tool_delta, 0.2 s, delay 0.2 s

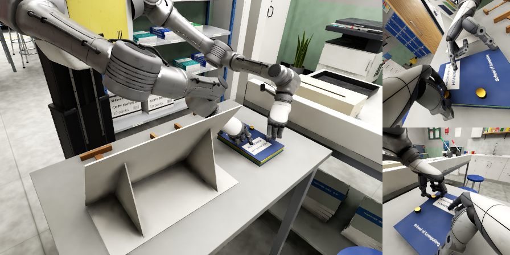R 198 528 757, 29 85 44, 81 2 -59, 76, tips 8 -13 132, 16 111 134, 7 47 81, -11 43 72. L 328 537 765, -1 100 -1, 35 1 94, 10, tips 17 -32 122, 19 -69 123, 7 -47 78, -11 -44 69. Base. Camera 565, 2 55 84, 100 -4 0

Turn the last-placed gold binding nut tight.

R493499510501500500485t501507502i495486503m500500500r501500500 L500500501503497394496t501496500i500503500m500500501r500500501 B500500500
